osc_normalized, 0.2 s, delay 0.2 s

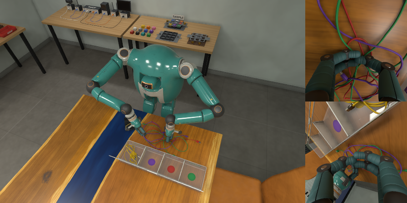R 434 68 863, 13 52 -84, -47 -72 -51, 0, tips 0 -7 130, 12 3 131, -12 3 131. L 342 225 760, 1 0 -100, 100 0 1, 0, tips 0 5 128, 12 1 129, -12 -1 130. Base. Camera 1052 434 2017, -60 -28 -75, -38 93 -4

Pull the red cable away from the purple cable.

[0.016, -0.015, 0.021, 0.000, 0.000, 0.000, 1.00, 0.000, 0.000, 0.000, 0.000, 0.000, 0.000, 0.000, 0.000, 0.000, 0.000, 0.000, 0.000, 0.000, 0.000, 0.000, 1.00, 0.000, 0.000, 0.000, 0.000, 0.000, 0.000, 0.000, 0.000, 0.000, 0.000, 0.000, 0.000]
